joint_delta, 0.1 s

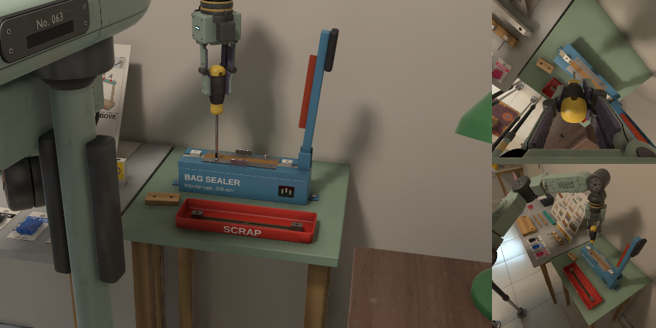R joints -43 111 78 90 69 101 -102, 737 -56 242, 0 0 -100, 77 -64 0, 30. Torso joints 613. Base. Camera -449 -498 642, 87 27 -41, 31 -95 3

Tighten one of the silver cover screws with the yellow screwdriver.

R509473479499527522780470 B500500500
